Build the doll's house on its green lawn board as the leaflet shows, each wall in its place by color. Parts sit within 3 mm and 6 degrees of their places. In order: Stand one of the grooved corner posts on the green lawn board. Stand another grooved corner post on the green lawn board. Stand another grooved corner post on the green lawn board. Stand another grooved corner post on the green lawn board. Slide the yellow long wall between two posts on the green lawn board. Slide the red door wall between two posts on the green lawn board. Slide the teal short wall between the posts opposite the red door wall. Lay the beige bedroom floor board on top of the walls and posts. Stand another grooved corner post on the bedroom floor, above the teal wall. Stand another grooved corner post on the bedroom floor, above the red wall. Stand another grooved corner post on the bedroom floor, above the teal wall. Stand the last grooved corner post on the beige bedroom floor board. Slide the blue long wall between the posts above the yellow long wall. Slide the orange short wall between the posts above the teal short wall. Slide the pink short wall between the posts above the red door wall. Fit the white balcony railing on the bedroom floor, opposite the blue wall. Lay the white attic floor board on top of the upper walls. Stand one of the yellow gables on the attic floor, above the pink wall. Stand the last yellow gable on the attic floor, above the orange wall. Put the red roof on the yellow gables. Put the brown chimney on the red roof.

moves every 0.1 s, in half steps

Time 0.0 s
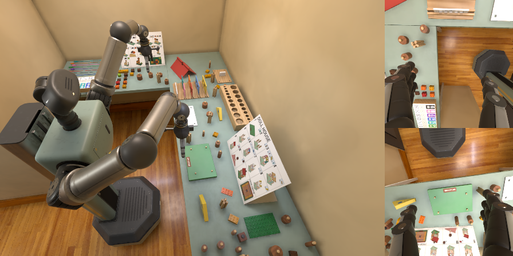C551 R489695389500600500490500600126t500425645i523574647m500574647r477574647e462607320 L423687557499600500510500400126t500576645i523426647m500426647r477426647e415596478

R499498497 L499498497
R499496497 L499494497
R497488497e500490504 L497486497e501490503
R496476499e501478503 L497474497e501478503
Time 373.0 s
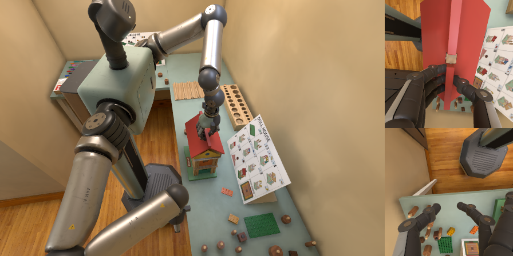C551 R486708300500600500485500599032t500475645i523603629m500524647r477602629e435612254 L519670383495600501599505516008t500514644i523489646m500489646r477488646e522569452

L500508502
L500508502
L498508502
L497508504
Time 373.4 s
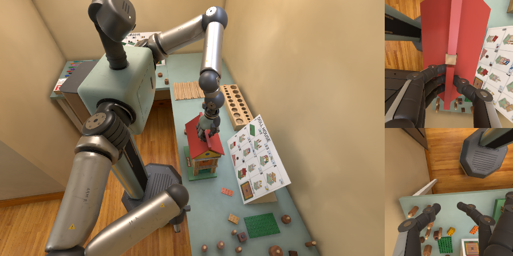C551 R486708300500600500485500599032t500475645i523603629m500524647r477602629e435612254 L519672383495600501599505516008t500514644i523489646m500489646r477488646e522570451

L497508504
L498508502498500500500
L498510502
L497508504e499500494
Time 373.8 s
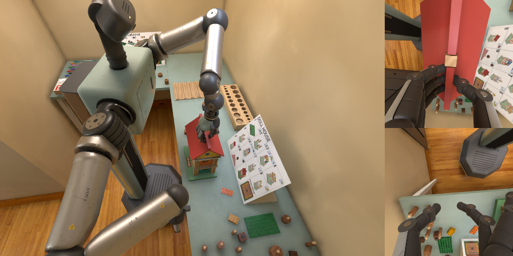C551 R486708300500600500485500599032t500475645i523603629m500524647r477602629e435612254 L519675383495600500599505516008t500514644i523489646m500489646r477488646e523572451

L498508502
L498508502
L498508502
L500508502
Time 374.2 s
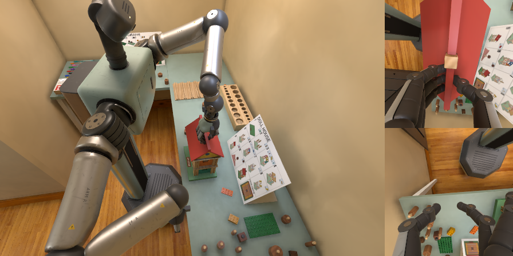C551 R486708300500600500485500599032t500475645i523603629m500524647r477602629e435612254 L520677383495600500599505516008t500514644i523489646m500489646r477488646e523572450

L499508504
L497508504
L497508504
L498508502
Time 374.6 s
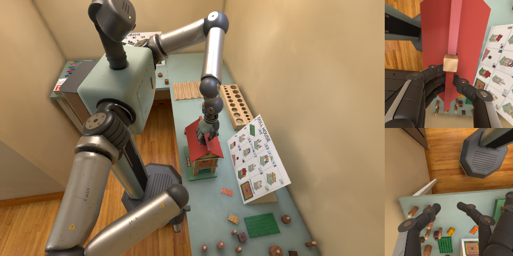C551 R486708300500600500485500599032t500475645i523603629m500524647r477602629e435612254 L520679383495600500599505516008t500514644i523489646m500489646r477488646e524574450

L498508502
L497496504
L499496504
L500498502
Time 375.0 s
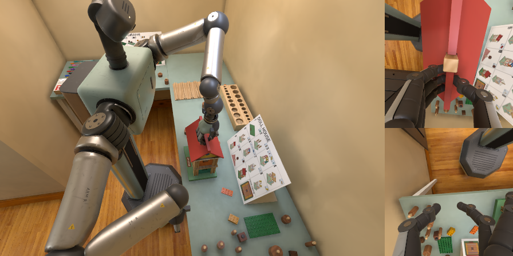C551 R486708300500600500485500599032t500475645i523603629m500524647r477602629e435612254 L520679383495600500599505516008t500514644i523489646m500489646r477488646e524574450

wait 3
Rt500498500m500502500 Lt500481492i500514494m500513494r500511496
Rt500495500m500505500 Lt500493498i500505499m500505499r500504499
Rt500491500m500509500 Lt500501500i500499500m500499500r500499500
Rt500490500m500509500
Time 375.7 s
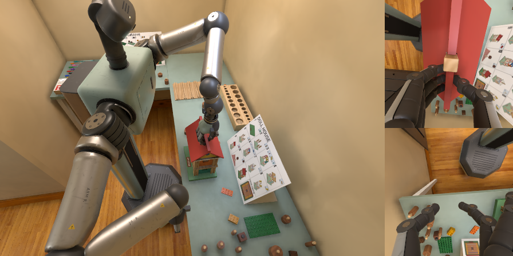C551 R486708300500600500485500599040t500471645i523603629m500528647r477602629e435612254 L519679383495600501599505516010t500515645i523488647m500488647r477487647e524574450

Rt500493500 Lt500500499
Lt500500499i500500499m500500499r500499499
Lt500503499i500497499m500498499r500497499
Rm500501500 Lt500507500i500492500m500492500r500493500
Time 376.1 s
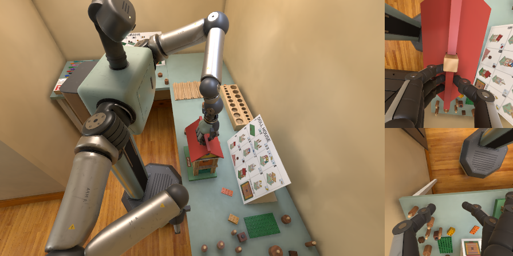C551 R486708300500600500485500599052t500464645i523603629m500534647r477602629e435612254 L520679383495600501599505516013t500517644i523486646m500486646r477486646e524574450

Lt500507500m500492500
Lt500504501m500495501
Li500498500
hold
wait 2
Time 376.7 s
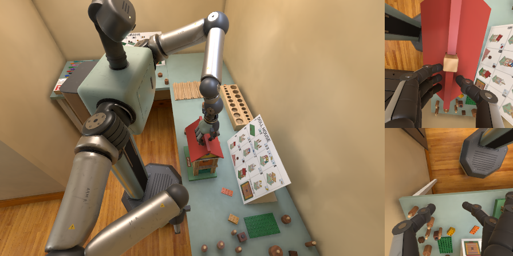C551 R486708300500600500485500599053t500464645i523603629m500535647r477602629e435612254 L520679383495600501599505516026t500523645i523479646m500479647r477480646e524574450

L498494502
L499468504
L500438512
L510428540500494500500
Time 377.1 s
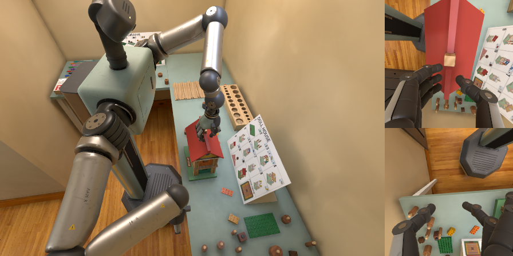C551 R486708300500600500485500599053t500464645i523603629m500535647r477602629e435612254 L520673384495600500599505516026t500523645i523479646m500479647r477480646e522570452

L521438570500486498500
L533476598500478498500e488486589
R504500503500502500500 L539516615502474498500
R531508499500512500500 L540538620502470500500
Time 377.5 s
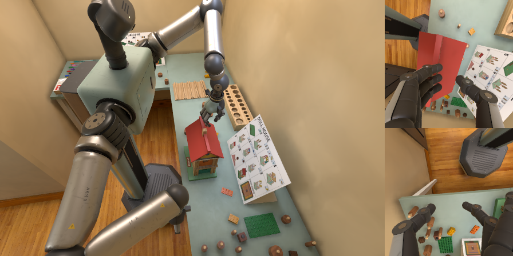C551 R487708300500600500487500599053t500464645i523603629m500535647r477602629e435612254 L528668406496600500594503534026t500523645i523479646m500479647r477479646e520567472

R560518493500526500500 L538542617502468498500
R585528487498542500500 L530544616502466498500e485532595
R599532485498554500500 L518544618500464498500e475530595
R603532486500560500500 L503546622500464498500
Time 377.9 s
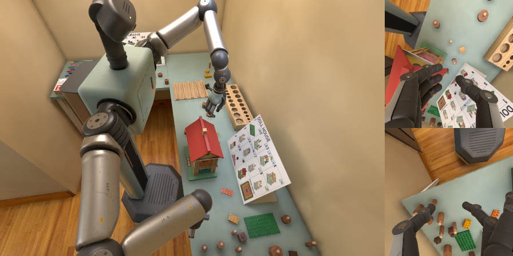C551 R507715297499600500521500598053t500464645i523603629m500535647r477602629e453610257 L534678432497600500582503557026t500523645i523479646m500479647r477479646e517575494

R599530487500562500500 L489546622501464496500
R597532487498564498500 L473546619503464496500
R595530487498562498500e582508535 L460546613502464498500e443546592
R593530486498564498500e581510541 L447546607500464498500e429546592
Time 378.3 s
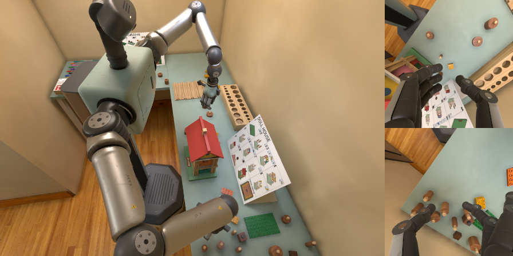C551 R529722294499600500564500577053t500464645i523603629m500535647r477602629e471611263 L527689458498600500563501578026t500523645i523479646m500479647r477479646e505585516

R598530485498564498500 L438544602500466498500e417556592
R595530487500560500500 L435540591500472498500e410574585
R593530486500558498500 L438540583500474498500
R585526487498550498500 L446536573500478498500
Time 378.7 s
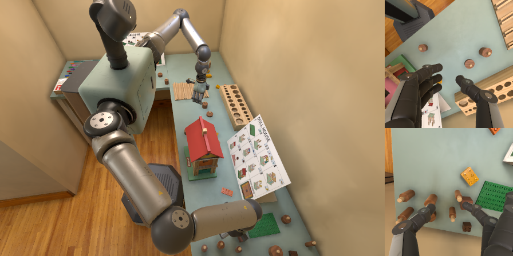C551 R550729292499600500591500541053t500464645i523603629m500535647r477602629e487616274 L514699477500600499545501589026t500523645i523479646m500479647r477479646e484600536

R575522487498540498500 L454534560502484500500
R560518489498530498500 L465534545502488500500
R546516489498520500500 L475530531502490500500
R531510493500514498500 L483524518
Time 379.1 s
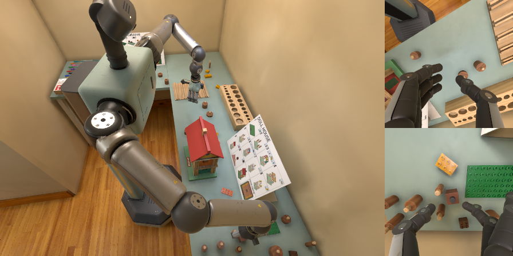C551 R562733290499600500598501521053t500464645i523603629m500535647r477602629e498623285 L507706486499600500537500593026t500523645i523479646m500479647r477479646e470610542

R521506495500508498500 L491520509
R509502497 L495510503500500498500
hold
hold
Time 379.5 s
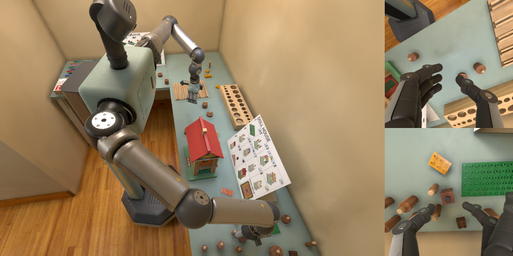C551 R564734289499600500598500519053t500464645i523603629m500535647r477602629e500624288 L506708487500600500537500593026t500523645i523479646m500479647r477479646e468611543

hold
hold
hold
Re503502507 L500498498e506504499
L499498496
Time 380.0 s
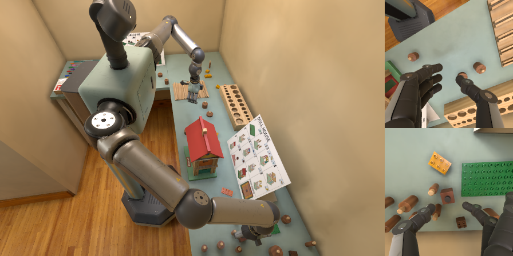C551 R565734289500600500598500519053t500464645i523603629m500535647r477602629e500624287 L507708487500600500537500593026t500523645i523479646m500479647r477479646e468612543

R498498500500502500500
hold
hold
L498498500
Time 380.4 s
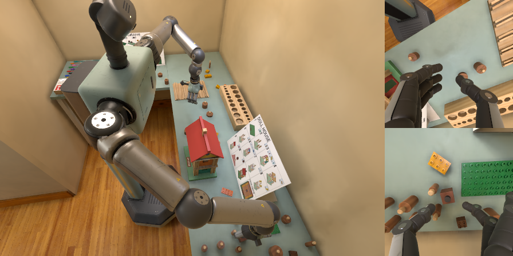C551 R565734289500600500598500518053t500464645i523603629m500535647r477602629e500624288 L507708487500600500537500593026t500523645i523479646m500479647r477479646e468612543

R494512499500492500500t500503500m500496500
R488538496500480498500t500505500i500499501m500492499r500499501
R486552496500478498500t500501500i500500501m500499500r500501500
R492550497t500502500m500497500 L498498500
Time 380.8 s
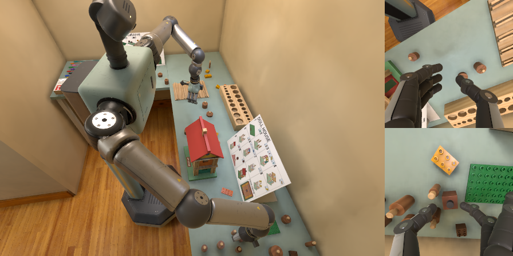C551 R563742289500600500596500529046t500466645i523603629m500530646r477603629e500628289 L507708487500600500537500593026t500523645i523479646m500479647r477479646e468612543

R498540500m500501500
R496528499t500501500
R496514501i500501499m500501500
R498504500
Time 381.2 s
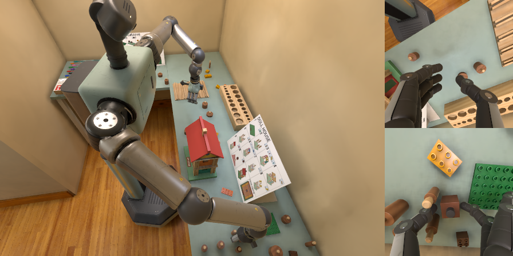C551 R563747289500600500596500529046t500467645i523601630m500531646r477603629e501633291 L507708487500600500537500593026t500523645i523479646m500479647r477479646e468612543

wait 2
R496498499
R498498500t500503500m500497500
R500498498t500505500m500495500
R500498498t500505500
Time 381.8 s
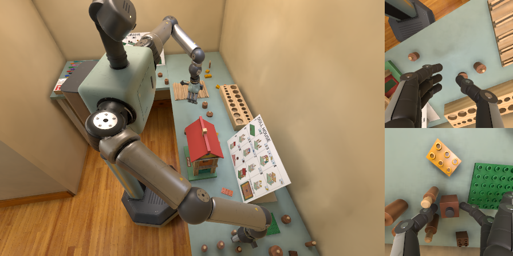C551 R564747289500600500596500529042t500469645i523601630m500528646r477603629e501633292 L507708487500600500537500593026t500523645i523479646m500479647r477479646e468612543

Rt500505500m500495500
Rt500505500m500496500
Rt500505500m500496500
Rt500505500m500496500
